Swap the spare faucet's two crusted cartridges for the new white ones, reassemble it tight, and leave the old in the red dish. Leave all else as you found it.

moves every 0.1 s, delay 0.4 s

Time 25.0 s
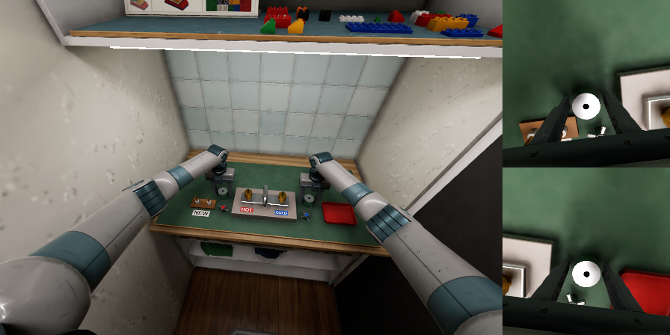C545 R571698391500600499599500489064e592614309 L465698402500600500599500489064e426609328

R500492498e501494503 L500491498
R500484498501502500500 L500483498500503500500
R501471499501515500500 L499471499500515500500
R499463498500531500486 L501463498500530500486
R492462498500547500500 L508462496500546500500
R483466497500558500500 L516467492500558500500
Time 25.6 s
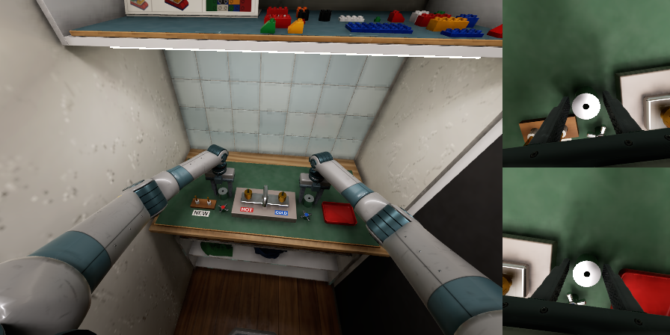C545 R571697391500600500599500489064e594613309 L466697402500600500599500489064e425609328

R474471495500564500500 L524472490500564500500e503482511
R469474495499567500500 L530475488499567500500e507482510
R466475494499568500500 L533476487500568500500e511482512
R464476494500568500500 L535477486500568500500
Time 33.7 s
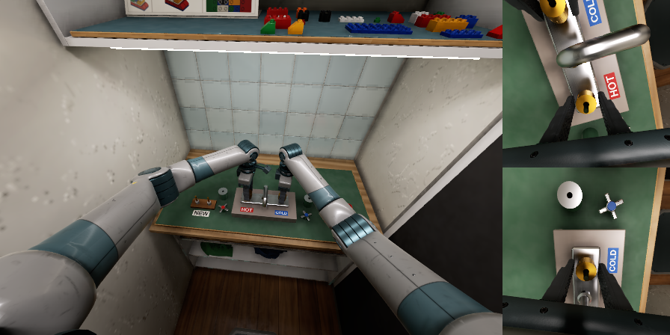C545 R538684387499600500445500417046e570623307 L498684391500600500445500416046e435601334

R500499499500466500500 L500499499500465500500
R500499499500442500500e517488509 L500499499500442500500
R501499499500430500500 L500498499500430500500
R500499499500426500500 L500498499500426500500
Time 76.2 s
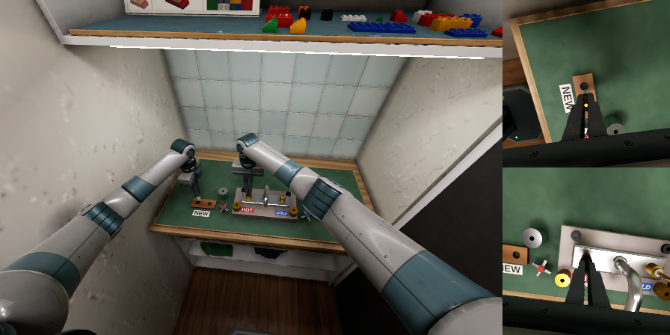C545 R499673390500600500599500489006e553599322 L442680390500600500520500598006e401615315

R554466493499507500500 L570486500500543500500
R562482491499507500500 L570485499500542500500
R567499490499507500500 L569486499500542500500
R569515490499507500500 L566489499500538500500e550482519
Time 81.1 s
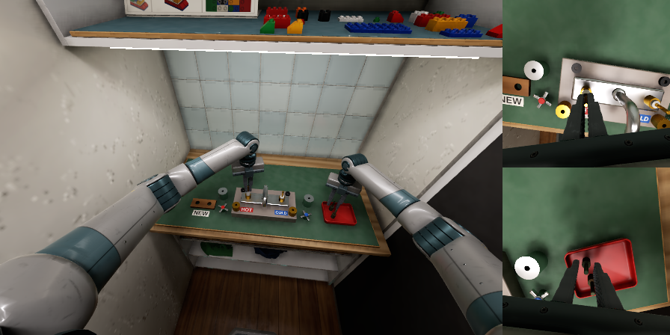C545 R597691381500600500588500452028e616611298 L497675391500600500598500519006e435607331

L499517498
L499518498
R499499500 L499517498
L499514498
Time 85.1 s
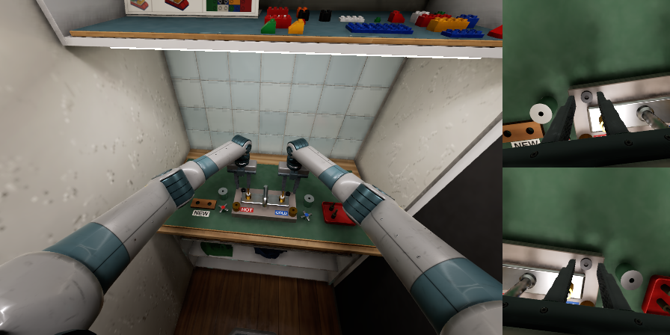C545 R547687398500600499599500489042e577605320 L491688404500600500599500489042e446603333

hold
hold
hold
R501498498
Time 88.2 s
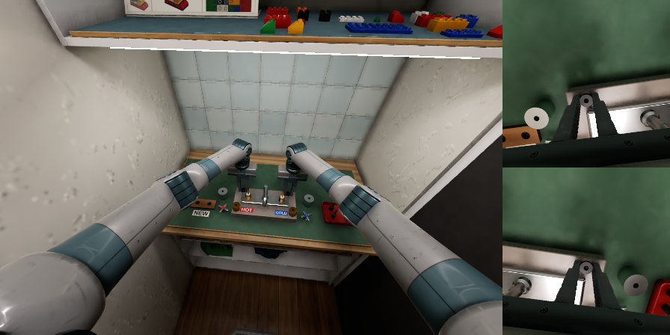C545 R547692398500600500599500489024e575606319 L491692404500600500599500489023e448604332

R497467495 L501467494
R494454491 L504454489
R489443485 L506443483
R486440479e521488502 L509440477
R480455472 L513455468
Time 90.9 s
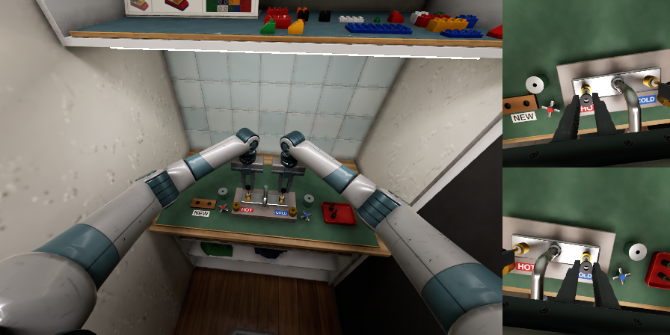C545 R538671387500600500599500489024e586607316 L497672391500600500599500489023e435604332

hold
hold
R500508499 L499508499
R500517499 L499517499
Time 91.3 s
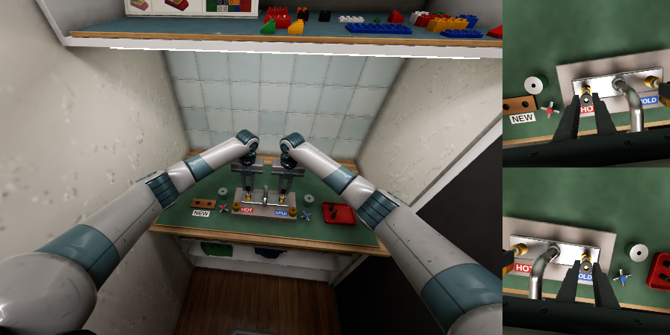C545 R538673387500600500599500489024e586607316 L497673391500600500599500489023e435605332

R500521498 L499521498
R499518499 L500519498
R500513499 L500513498501500500500
R500509498 L500509499
hold
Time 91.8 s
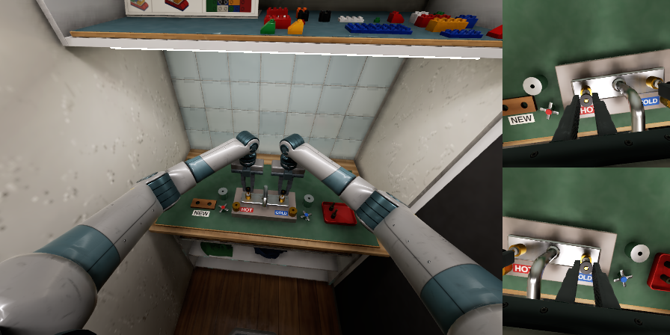C545 R538677387500600500599500489024e585609316 L497677391500600500599500489023e436606331

R500502499500500500518 L500502499500500500518
R500500499
R500499499
hold
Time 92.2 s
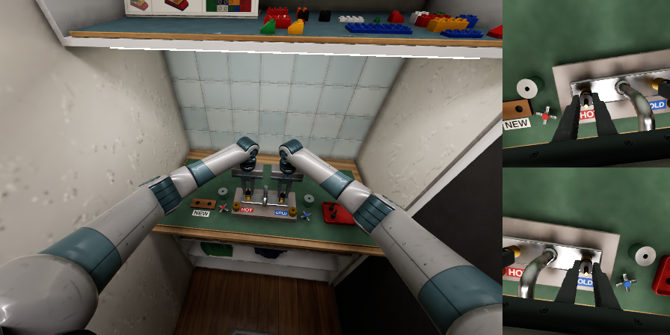C545 R537681387500600500599500489024e584610315 L497681391500600500599500489023e437608330

hold
hold
R500491499 L500491498
R500482499 L500481498e499490506
R500468499 L500467499
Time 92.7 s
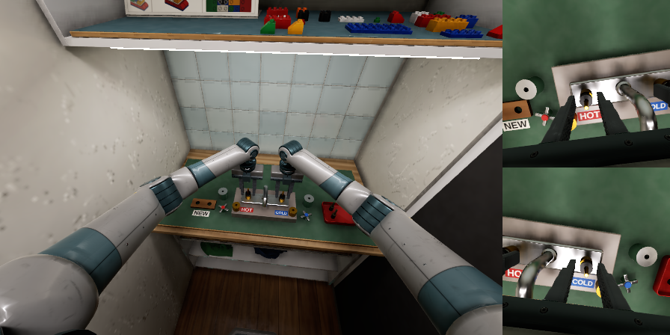C545 R537681387500600500599500489042e584610315 L497682391500600500599500489041e437608330

R501460496500500500508 L497460497500500500508
R509469485 L487469487
R518487472500500500500e530504488 L476487477
R525512463 L469511470
R526529460 L467529467
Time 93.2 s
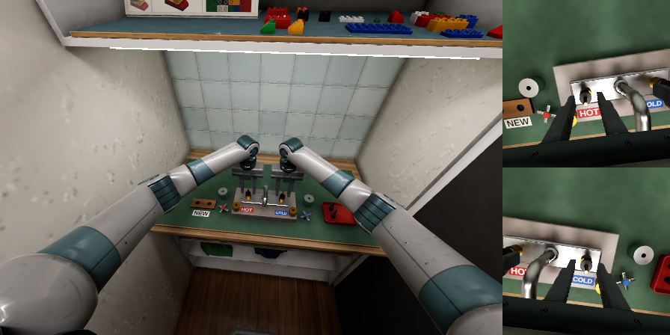C545 R538674387500600500599500489050e586608316 L497674391500600501599500489050e434605332

R522535466 L473535472
R516532475 L480533479
R509521486 L488522488
R504511493
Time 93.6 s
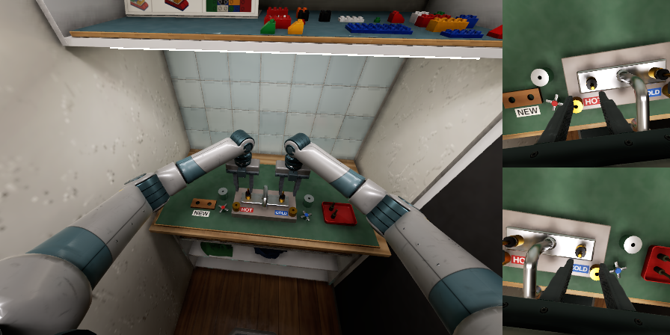C545 R543672379500600500599500489050e597611310 L490672384500600501599500489049e423609328

hold
hold
hold
R500510499 L500509499
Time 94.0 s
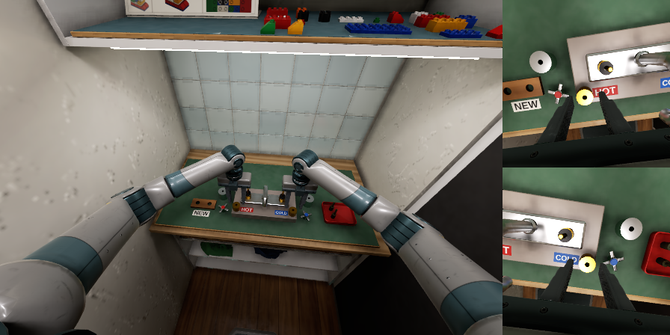C545 R548682371500600500599500489050e601616304 L484682378500600500599500489049e417613324

R500519499 L500519499
R500523499 L500523499
R499520499 L500520499
R500514499 L500514498
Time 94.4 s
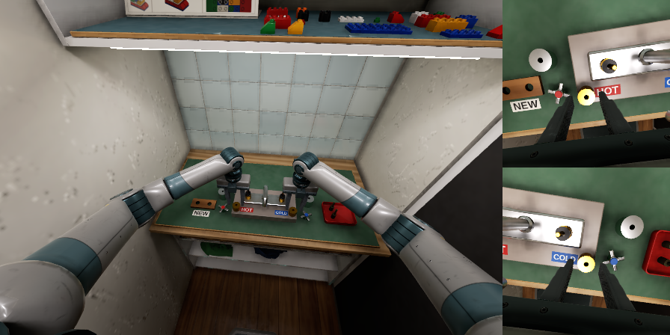C545 R548684371500600500599500489050e601616304 L484684378500600500599500489049e417614324

R500509499 L500509498
R500505499 L500505499
L500502499
hold
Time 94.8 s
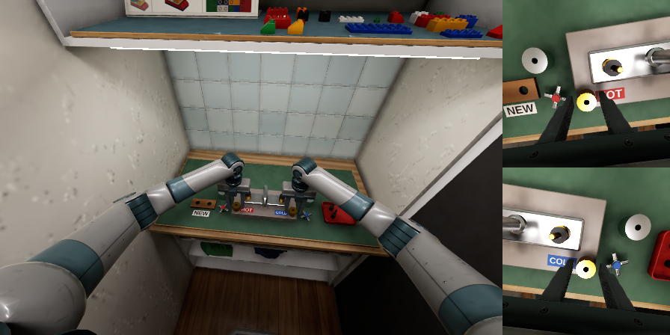C545 R548691371500600500599500489050e599619303 L484691378500600500599500489049e419616322

R500499499
R500499499500500500460 L500499499500500500460
R500499499500500500460 L500499499500500500460
R500499499500500500462 L500499499500500500465
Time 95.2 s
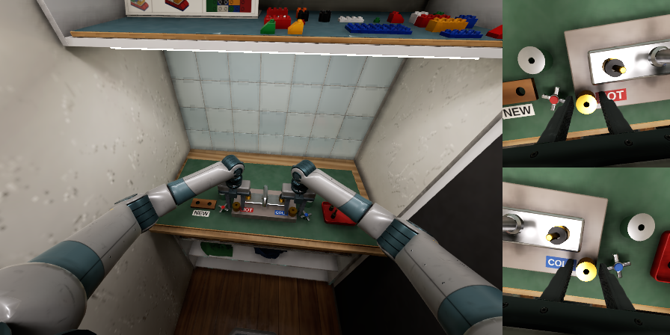C545 R548692371500600500599500489050e599619303 L484692378500600500599500489049e419617322

hold
hold
hold
hold
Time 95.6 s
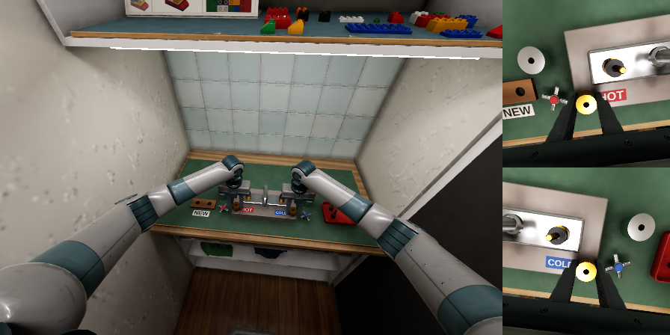C545 R548692371500600500599500489034e599619303 L484692378500600500599500489035e420617322

hold
R500492499 L500492499e500494505
R499483500 L501483500
R496467505 L505468505
R491454512 L511454510
R485443520e488472527 L518443516
R481441526 L523440521
R477456532 L529456526
R475477535 L532477529
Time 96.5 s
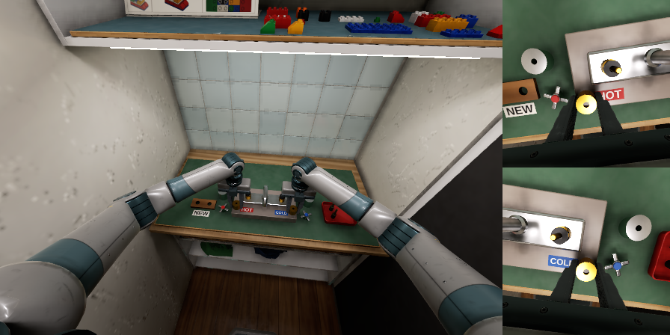C545 R548686372500600500599500489034e599616305 L484686379500600500599500489035e419613325

R480499527 L525500522
R488513515 L514513512
R495517504 L505517503
R499516499 L501515499
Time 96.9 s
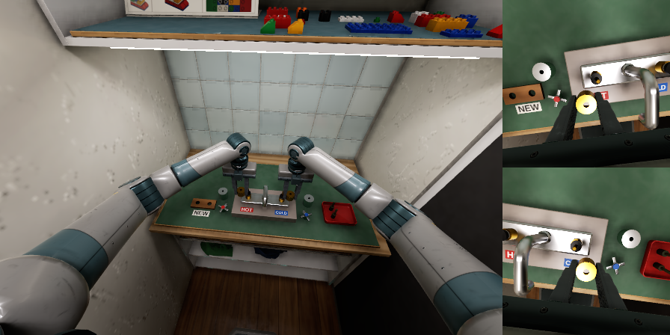C545 R540669383500600499599500489034e591607315 L494669388500600499599500489035e429605332

R499511498 L500511498
R500508499 L500508499
hold
hold
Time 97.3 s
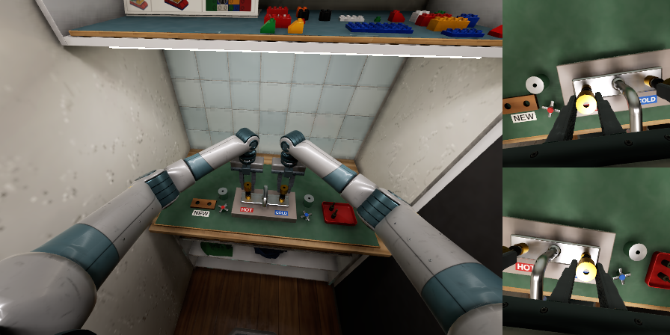C545 R538673386500600499599500489034e586607316 L497673391500600500599500489035e435605332

hold
hold
hold
hold
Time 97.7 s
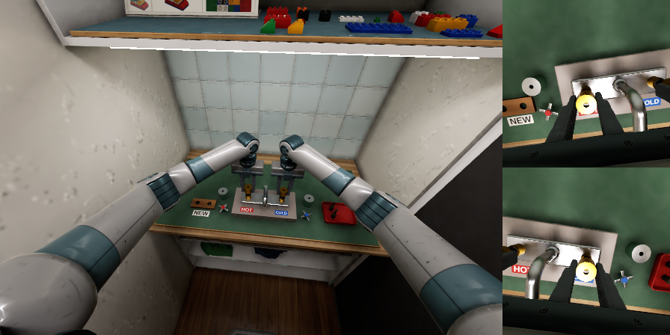C545 R538676387500600500599500489034e585608316 L497676391500600500599500489035e436606331

R500501499 L499501499
R500503499 L499503499
R499505498 L500505498
R500506498 L500506498
R500505498 L500505498
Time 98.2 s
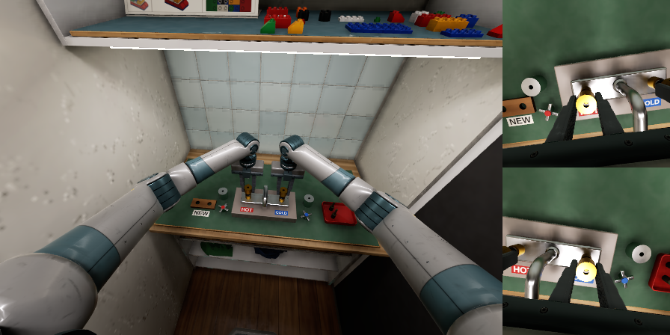C545 R538676387500600500599500489034e585608316 L497676391500600500599500489035e436606332

hold
hold
hold
hold
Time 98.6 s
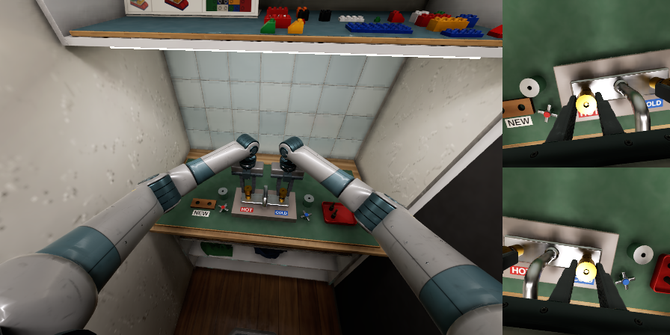C545 R537678387500600500599500489034e585609315 L497678391500600500599500489035e436607331

R500500499501482500500 L500500499500482500500
R500502499501462500500 L500501499500462500500e508504498
R500503499500442500500 L500503499500442500500
R500503499500431500500 L500503499500431500500
R500503499500426500500 L500504498500426500500
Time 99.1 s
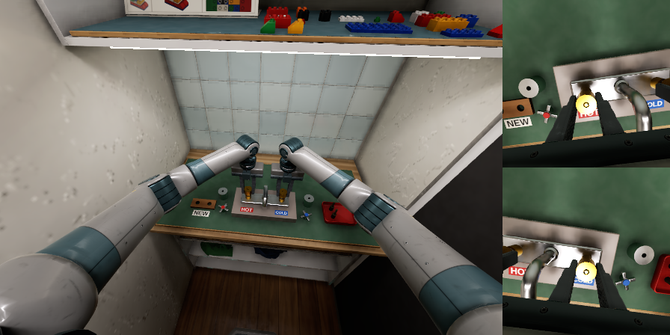C545 R537679387500600500600500493034e585609315 L497679391500600500600500493035e436607331

R500503499500425500500e503485507 L500504498500425500500
R500503498500425500500 L499504499500424501500
R500502499501424500500 L500504499500424501500e516511492
R500503498500424500500 L499504499500424501500e516510492
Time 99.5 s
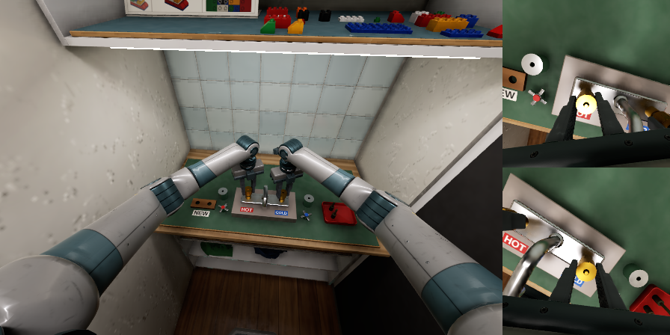C545 R537680387500600500580500559034e586606317 L497680391500600500580500560035e439611328

R500503499500424500500 L500503499501425500500e516511491
R500504499500428500500 L500503498501428500500
R500504499500435500500 L499504498501434500500
R500502499501468501500 L500503498500467500500
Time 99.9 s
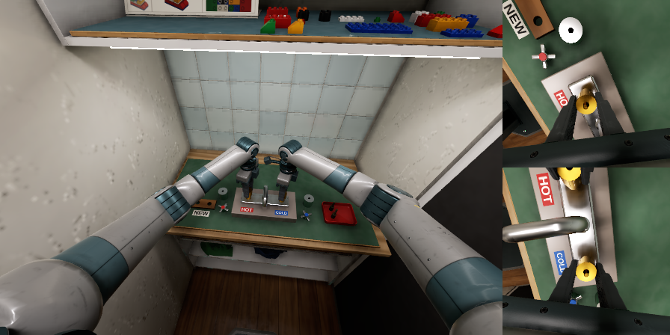C545 R537681387500600500519500598034e588601319 L497682391500600499518501598035e443616325

R500501499501511500500 L500503498500511500500
R500500499500546501500 L500504498500547500500
R499500499500565500500e493509498 L500504499500566500500e489487511
R500499499500572500500 L499501499500573500500e488484513
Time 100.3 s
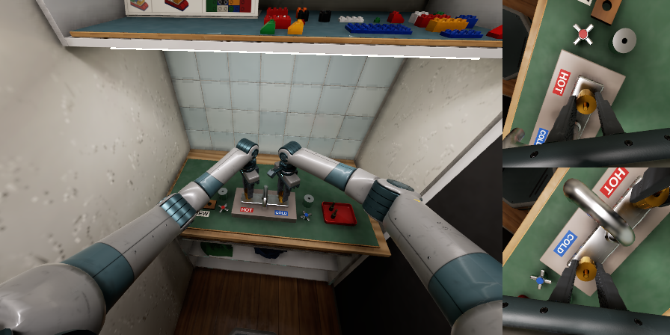C545 R538683387500600500442500581034e588599320 L497683391500600500441500581035e447620322

R500500499500575500500 L499500499500576500500
R500500499500576500500 L499500499500577500500
R500500499500578500500 L500500499500578500500
R500500499500579501500 L500500499500579500500e493483512
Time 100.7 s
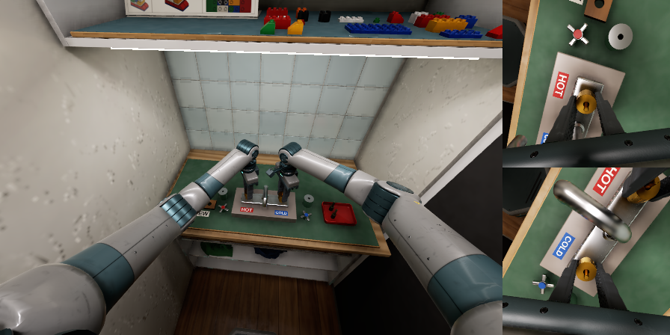C545 R538683387500600500487500599034e588602319 L498684391500600500486500599035e444617324

R500500499500579501500 L500500499501579500500
R500500499500580501500e489513496 L500500500501580500500
R500500499500580501500 L500500500501580500500
R500500499500580501500 L500500500501580500500
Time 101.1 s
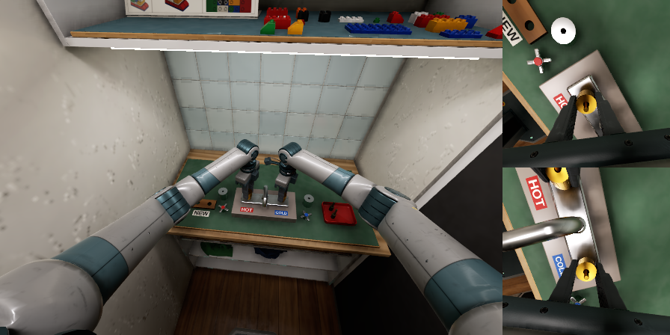C545 R538684387500600500574499567034e586606317 L497684391500600500574500567035e441613328

R500500499500580501500 L500500500501579500500
R500500499500579501500e486513495 L500500500501579500500
R500500499500578501500 L500500500501578500500
R500500499500577501500 L500500500500577500500e499485508
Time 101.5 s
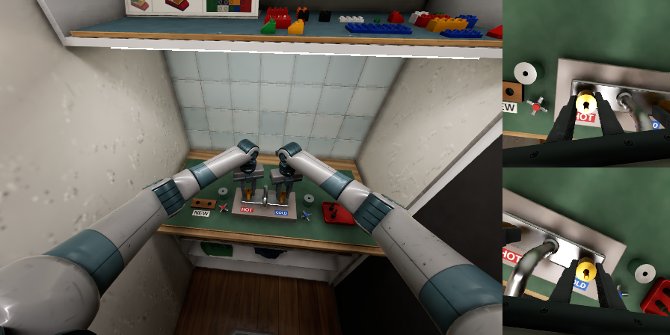C545 R538684387501600500600499495034e583611315 L497684391500600500600500495035e438608331

R500500499500576500500 L500500499500576500500
R500500499500576500500 L500500499500576500500
R500500499500576500500e483511494 L500500499500576500500
R500500499500576500500 L501500499500576500500
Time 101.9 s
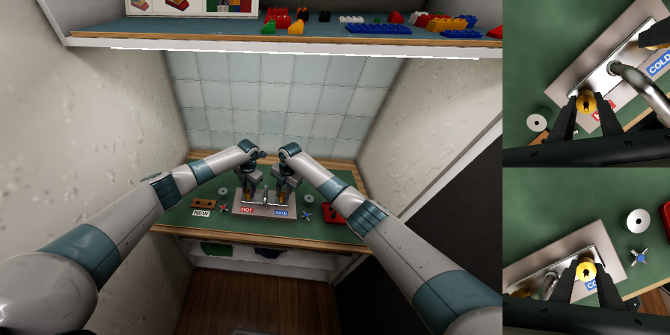C545 R538684387500600500559500419034e579616313 L497684391500600500559500419035e436604333

R500500499500575500500 L501500499500576500500
R500500499500571500500 L501500499500572500500
R500500499500552500500 L500500499500552500500
L500500499500529500500
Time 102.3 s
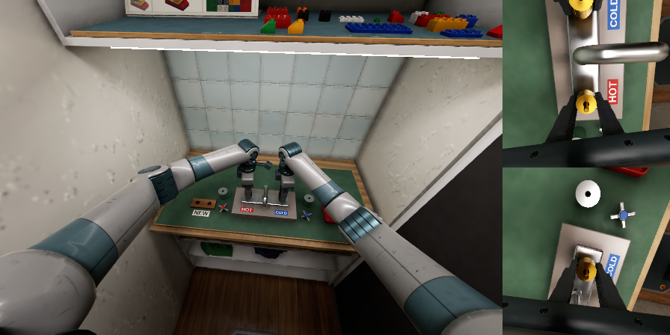C545 R538683387500600500478500403034e574620310 L497684391500600500478500402035e435600335

R500500499500512500500
hold
hold
hold
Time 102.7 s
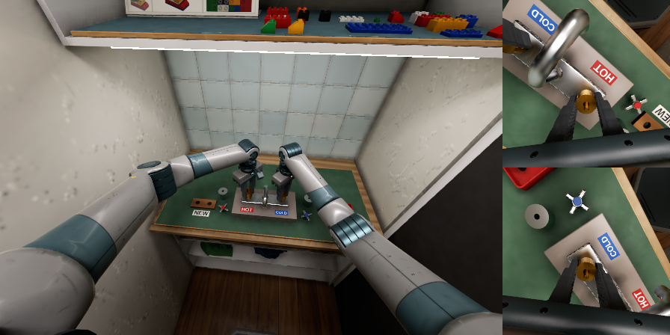C545 R538683387500600500419500441034e569623308 L497684391500600500419500441035e435598336

hold
R500500499500500500512 L500500499500500500511
hold
L501500499
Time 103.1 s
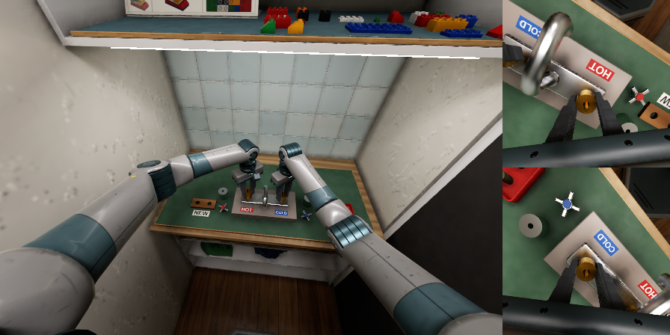C545 R537683387500600500416500446034e568624308 L497684391500600500416500446035e435598336

R500499498
R500499498500487500500e505494504 L501498498500487500500e505498500
R501499498500464500500 L500498498500464500500
R501498499501444500500 L500498499500444500500
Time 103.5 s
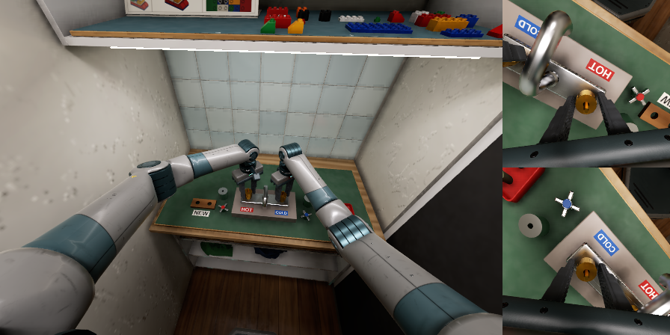C545 R537684387500600499416500446046e568624307 L497684391500600500416500446046e435598335

R501498499500432500500 L500499499500431500500
R500498499500427500500e517483511 L500500499500427500500
R500499499500425500500 L500500498500425500500
R500499499500424501500 L499499498500424500500e506509496
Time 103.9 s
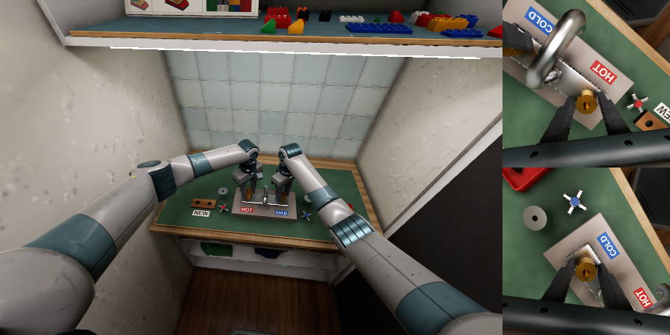C545 R538684387500600500436500423046e571622308 L498684391500600500436500423046e435598335

R500499499500424501500 L499499498500424500500
R500498499500424501500 L500499499500424500500
R500499498500423500500 L500499499500423500500
R500499499500422500500 L500499499500422500500
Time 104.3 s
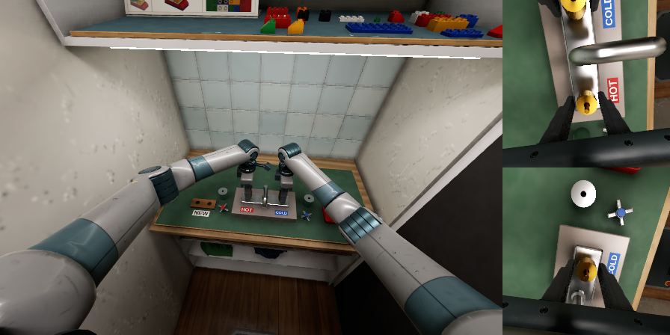C545 R537684387501600500524500403046e577618311 L497684391500600500524500403046e436602333

R500499498500421500500e508482510 L499499498500421500500e509512495
R500499499500421500500 L499499499500421500500
R500498499500421500500 L500499498500421500500
R500499498500421500500 L500499499500420500500
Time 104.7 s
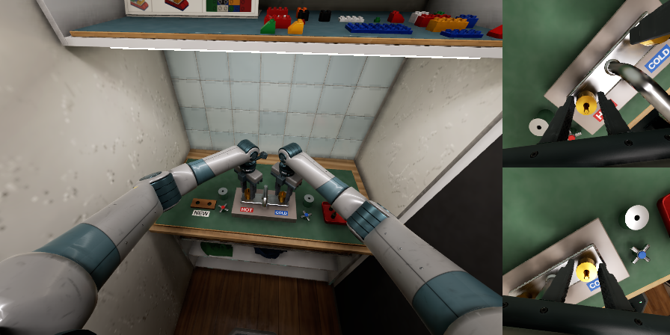C545 R537684387500600500590500456046e581613313 L497684391500600500590500456046e437606331

R500498498500421500500 L500499498500420500500
R500499498500421500500 L499499499500421501500e513511493
R500498499500422500500 L500499498500422501500
R500499499500423500500e501484509 L500499499500423500500
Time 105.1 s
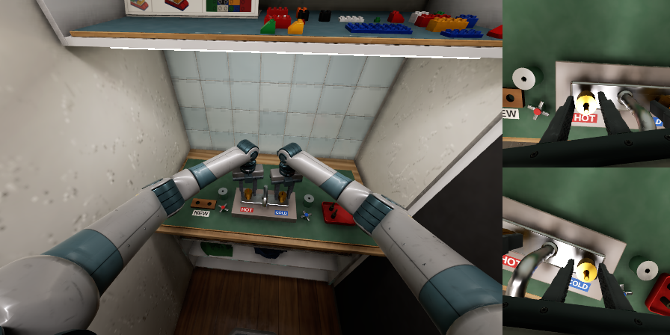C545 R537684387500600500595500532046e585608316 L498684391500600500595500532046e439611329

R500498499500423500500 L499499498500423500500
R500499499500424500500 L499499499500424500500
R500499498500424500500 L500499499500425500500e516510492
R500499498500426500500 L499499499500426501500
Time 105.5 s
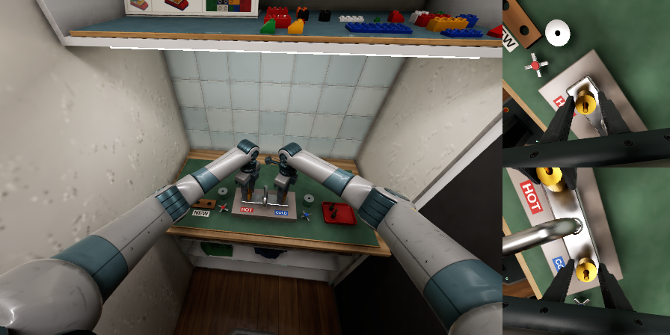C545 R537684387500600500536500593046e587604318 L497684391500600500536500593046e442615326

R500498499500444500500 L500499498500444501500
R500498499500468501475 L499500498501468501475
R500499499500505500500 L500499499501505500500
R500499499501537500500 L499499499501537500500
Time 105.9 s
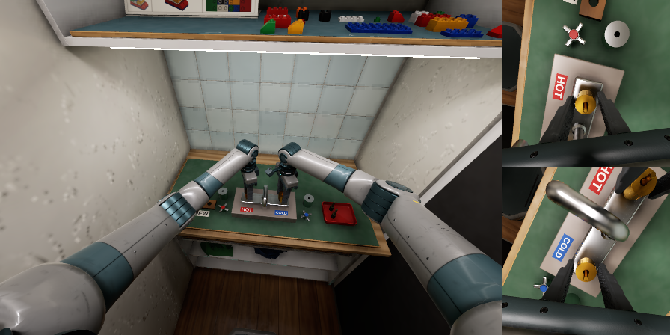C545 R538684387500600500453500588046e588600320 L497684391500600499453501588046e446619323

R500499499501560500500e495507498 L499499499500560500500
R500499499500571500500 L499499499500570500500
R500499499500574500500 L499499499500574500500e488483513
R500499499500575500500 L499499499500575500500
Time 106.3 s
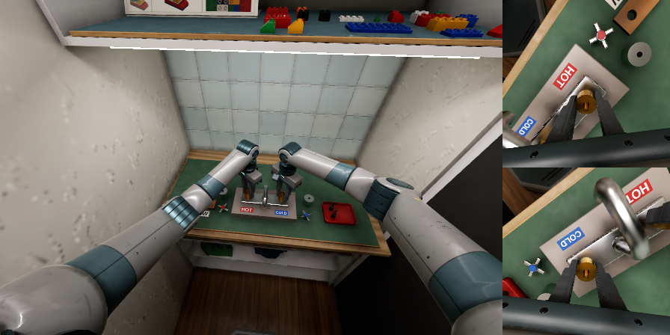C545 R537684387500600500451500587035e588600320 L497684391500600500451500587035e447620322

R500499499500576500500 L499499499500577500500
R500499499500578500500 L499499499500578500500
R500499499500579500500e490511496 L499499500500579500500
R500499499500579500500 L500499500500579500500
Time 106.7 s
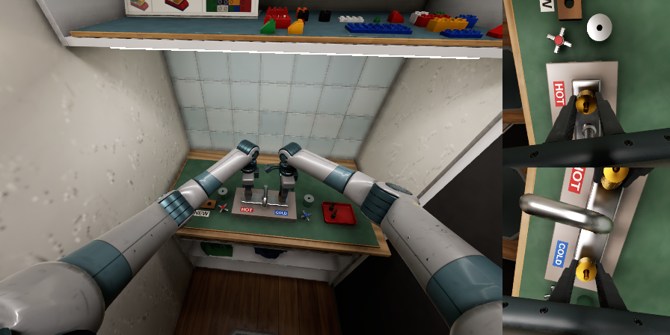C545 R538684387500600500520500598035e587603318 L497684391500600500520500598035e443616325

R500499499500580500500 L500499500500579500500
R500499499500580500500 L500499500500579500500e496482511
R500499499500580500500 L500499500500580500500
R500499499500580500500 L500499500500580500500
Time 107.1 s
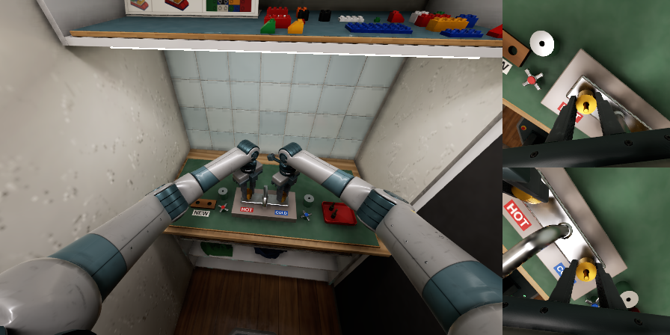C545 R538684387500600500588500547035e585607316 L497684391500600500588500547035e440612328

R500499499500579500500e486512495 L500499500500579500500
R500499499500578500500 L500499500500578500500
R500499499500577500500 L500499500500577500500
R500499499500576500500 L501499500500576500500
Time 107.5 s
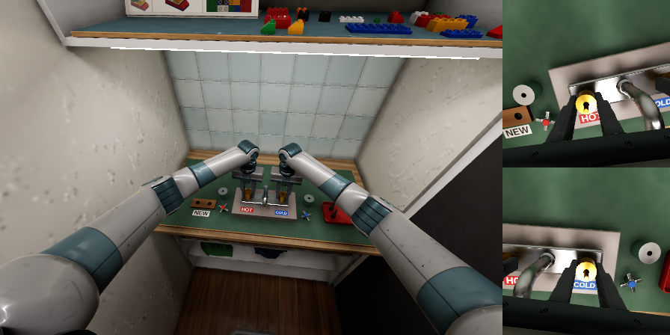C545 R538684387500600500592500460035e582612314 L497684391500600500592500460035e437607331

R500499499500576500500e483510495 L501499499500576500500e501486507
R500499499500576500500 L501499499500576500500
R500499499500576500500 L501499499500576500500
R500499499500575500500 L501499499500576500500
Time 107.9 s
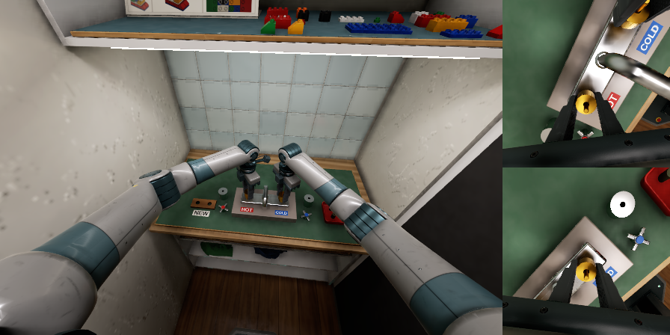C545 R538684387500600500518500402035e578617312 L497684391500600500519500402035e436603333

R500499499500570500500e482508496 L501499499500570500500
R500499499500549500500 L501499499500549500500
R500499499500527500500 L501498499500527500500
hold
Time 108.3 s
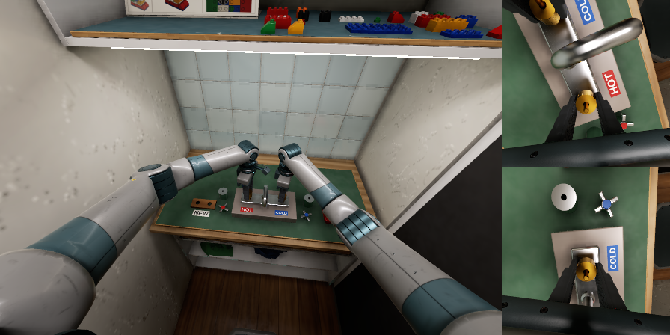C545 R538684387500600500447500415035e572621309 L497685391500600500447500415035e435599335

hold
hold
R500499499500500501512 L501498499500500500511
hold
